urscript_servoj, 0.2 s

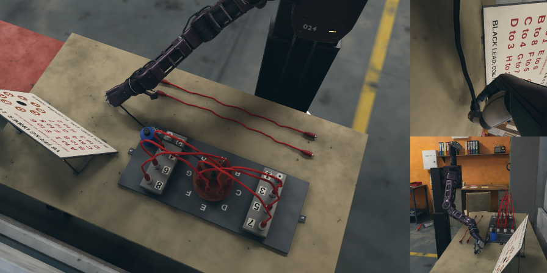R joints -11 33 28 67 -18 -35 7, 267 -653 27, -32 -65 -69, 90 -44 1, 4, tips 13 28 104, 14 51 105, 5 37 55, -8 34 50, -18 33 45. Torso joints 791. Base. Camera 854 -160 1178, -40 -10 -91, -22 98 -1
servoj([-0.1978, 0.5698, 0.4930, 1.1636, -0.3092, -0.6132, 0.1226])
rq_move(243)
set_thumb([0.013, 0.028, 0.104])
set_index([0.014, 0.051, 0.105])
set_middle([0.005, 0.037, 0.055])
set_ring([-0.008, 0.034, 0.050])
set_little([-0.018, 0.033, 0.045])
set_torso([0.791])
set_base([0.000, 0.000, 0.0000])

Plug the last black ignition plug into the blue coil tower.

servoj([-0.2969, 0.6342, 0.5274, 1.3636, 0.0020, -0.7674, 0.0627])
rq_move(255)
set_thumb([0.015, 0.046, 0.097])
set_index([0.016, 0.033, 0.098])
set_middle([0.005, 0.037, 0.054])
set_ring([-0.008, 0.034, 0.049])
set_little([-0.018, 0.034, 0.044])
set_base([0.000, 0.000, 0.0002])
